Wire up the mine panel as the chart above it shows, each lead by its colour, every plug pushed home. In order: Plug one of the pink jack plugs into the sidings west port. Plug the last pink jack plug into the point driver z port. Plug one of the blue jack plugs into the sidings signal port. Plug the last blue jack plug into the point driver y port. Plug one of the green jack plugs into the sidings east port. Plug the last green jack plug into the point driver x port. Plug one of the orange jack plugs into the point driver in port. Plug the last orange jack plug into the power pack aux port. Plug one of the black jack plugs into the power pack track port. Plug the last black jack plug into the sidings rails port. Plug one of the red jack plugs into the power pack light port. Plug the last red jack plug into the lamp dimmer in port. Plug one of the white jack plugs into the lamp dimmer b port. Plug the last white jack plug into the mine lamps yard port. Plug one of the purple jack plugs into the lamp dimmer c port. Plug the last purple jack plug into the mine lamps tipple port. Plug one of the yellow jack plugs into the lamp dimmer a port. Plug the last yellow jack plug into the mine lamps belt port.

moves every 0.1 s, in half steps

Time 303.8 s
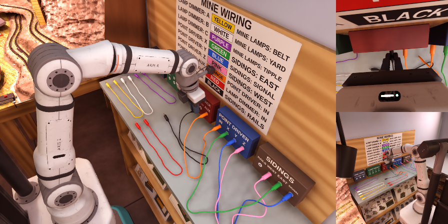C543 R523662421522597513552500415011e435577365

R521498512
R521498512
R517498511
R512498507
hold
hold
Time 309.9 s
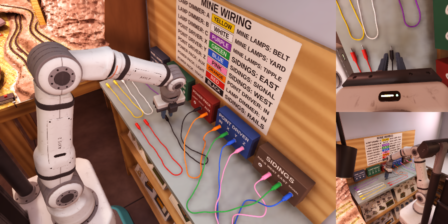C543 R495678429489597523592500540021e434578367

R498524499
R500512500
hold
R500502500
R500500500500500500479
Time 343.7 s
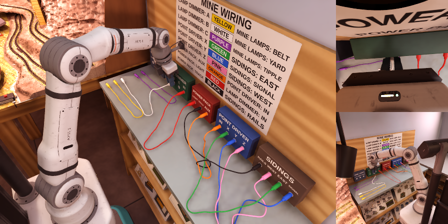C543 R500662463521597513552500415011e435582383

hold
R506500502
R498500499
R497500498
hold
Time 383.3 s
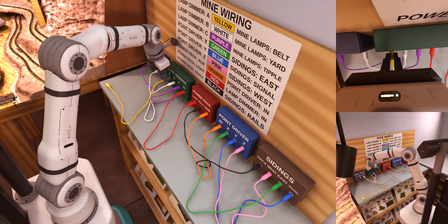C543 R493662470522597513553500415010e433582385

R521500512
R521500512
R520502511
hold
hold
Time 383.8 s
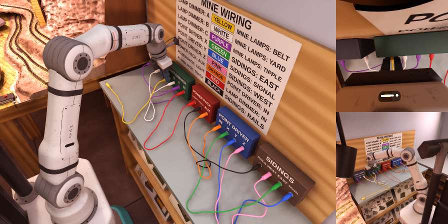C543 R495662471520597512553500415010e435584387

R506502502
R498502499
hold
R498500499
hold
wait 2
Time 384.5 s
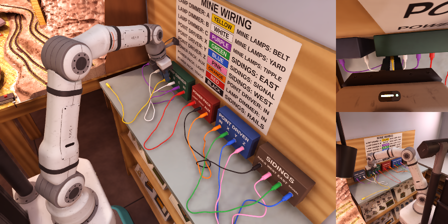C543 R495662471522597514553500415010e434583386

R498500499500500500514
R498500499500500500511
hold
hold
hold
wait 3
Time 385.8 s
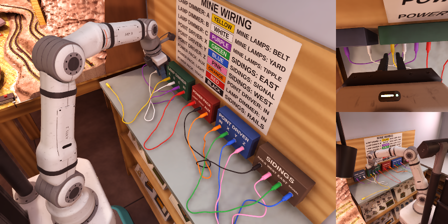C543 R489655469522597515556500417021e431581382

R426488510500454500500
R418504519499442502500
R417510521499440502500
R417512521502440501500
R416510522502440501500
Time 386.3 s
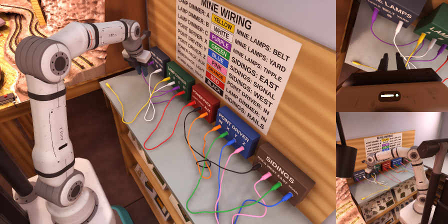C543 R467656473512596523590500457021e424578377

R419510522500442503500
R419512522499442502500
R417512521500440500500
R417512521502440501500
R417512521500440503500
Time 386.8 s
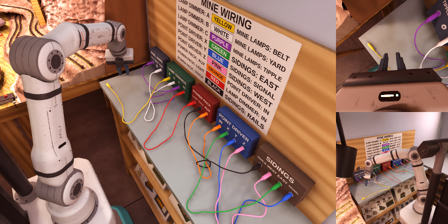C543 R447659479499597526600499504021e421578378

R419510522500440503500
R419510522500442500500
R423514520500444500500
R438530514500456503500
R460546509500470503500
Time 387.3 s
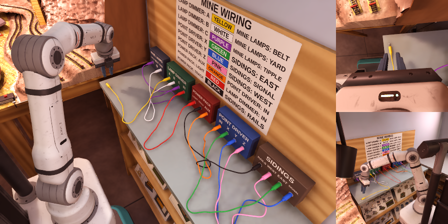C543 R426665484486597521584500554021e418580384

R482542503
R493528502500496500500
R500512500
hold
hold
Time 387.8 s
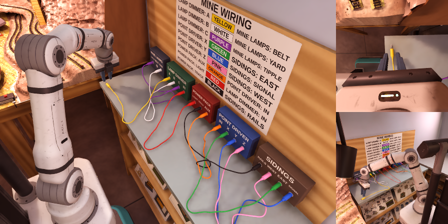C543 R424670484485597521582500558021e418581387

hold
R500508500
R500520500
R499534502
R499544502
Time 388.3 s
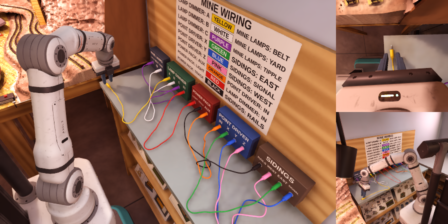C543 R424675485485597521582500558021e418581388

R500540500
R500526500
R500510500
hold
R500500500
R498500499500500500479
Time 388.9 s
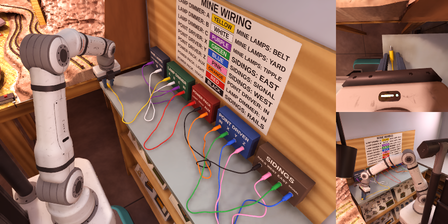C543 R424680485485597521582500557021e419582390

hold
hold
hold
hold
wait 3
R500490500
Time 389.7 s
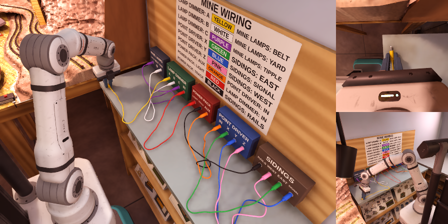C543 R424680485485597521582500557011e419582390

R500478500
R502458501
R504442501500502500500
R513430500500514500500
R524430501500528500500
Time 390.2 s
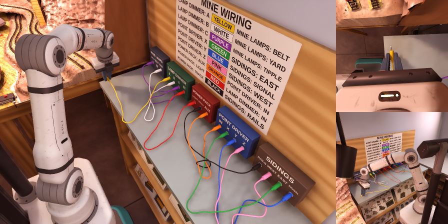C543 R425668485486597522584500554011e418580386

R540452504500544500500
R550478504498554499500
R555490505500560500500
R554490502501560498500
R554490502500560497500
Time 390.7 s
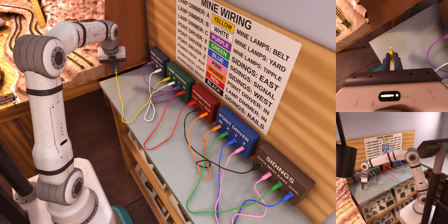C543 R438661486497597526600500509011e420579383

R554490502498560499500
R556490504500558500500
R554490502500558500500
R554490502498560499500
R553490504500560497500
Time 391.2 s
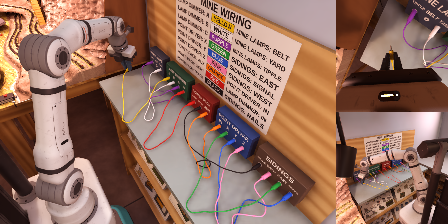C543 R453658486511597523590500456011e422581386

R553490504501560498500
R556492504500558500500
R562502509498554499500
R564512515498546499500
R555520521501528498500
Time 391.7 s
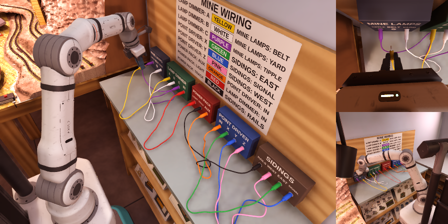C543 R468658489521597514557500418011e427585394

R541522520501512498500
R524518514
R514512508
R506504502500500500500
hold
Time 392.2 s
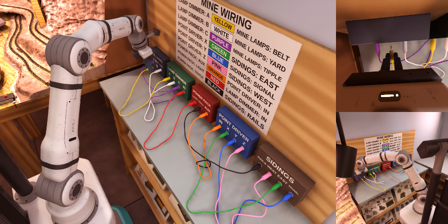C543 R475662492522597513552500415011e430588398

hold
R500500500
hold
R505500504
R511500506
R512500507
R514498508
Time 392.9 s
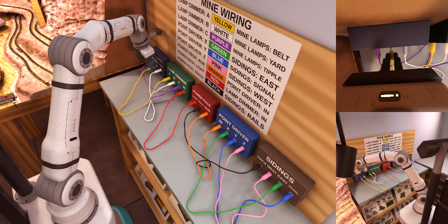C543 R477662493522597513552500415011e431589400

R515498510
R518500512
R521500512
R521500512
R517500511
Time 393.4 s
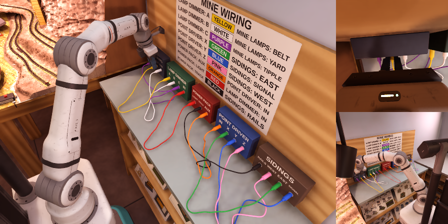C543 R480662495521597512552499415011e433591403

R514500508
hold
hold
R506502502
R498502499
hold
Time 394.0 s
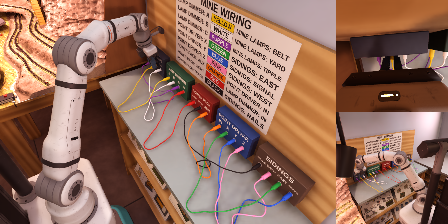C543 R480662495522597513552500415011e433591402

R498500499
hold
hold
R498500499500500500514
R498500499500500500511
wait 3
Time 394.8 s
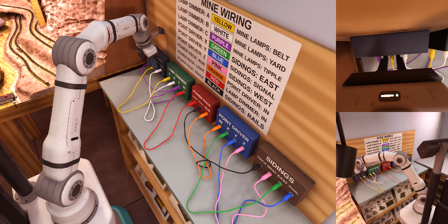C543 R479662495522597513552500415022e432590402

hold
R497494498
R491482495
R481464485
R470444474
R459434455
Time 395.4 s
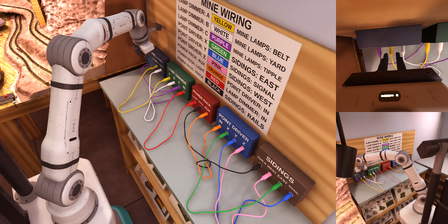C543 R476655492522597514552500415022e430587397

R450436437
R446440424500500500538
R445442418
R447446419499500502500
R450448422
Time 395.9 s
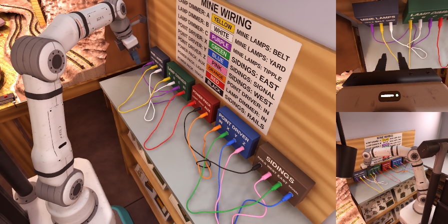C543 R462639473522596514553500415036e420577376

R458458434
R471470454
R483484476
hold
R498498499
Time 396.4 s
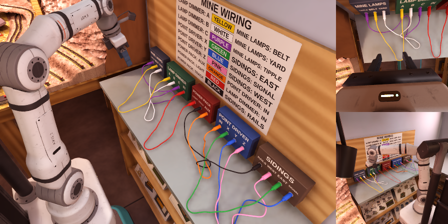C543 R455632462522597514553500415060e416575365

hold
hold
hold
hold
hold
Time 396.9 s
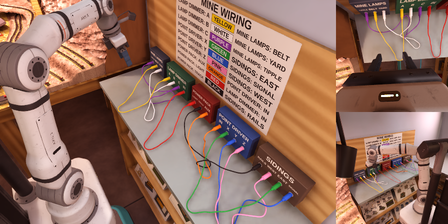C543 R455632462522597513552500415060e416575365

hold
hold
hold
hold
hold
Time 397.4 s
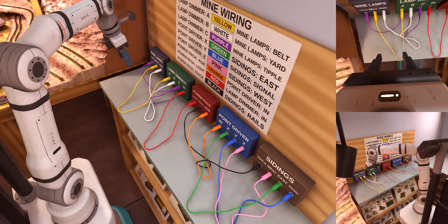C543 R455632462522597513552500415060e416575365

done
